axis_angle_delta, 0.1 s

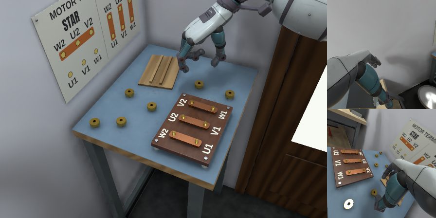R 719 -515 86, 1 0 -100, 77 64 0, 40, tips 25 18 144, 25 103 149, 8 55 111. L 825 151 330, 0 0 -100, -100 0 0, 119, tips 21 13 152, 30 -130 154, 6 -130 154. Base. Camera 518 105 570, 33 -62 -71, -90 -43 -4

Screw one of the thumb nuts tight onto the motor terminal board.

right gripper: 11.2; thumb: -0.2 -3.0 0.8; index: 0.7 2.4 0.6; middle: 0.1 6.6 4.4
left position: 0.0 0.0 0.0
base: 0.0 0.0 0.0
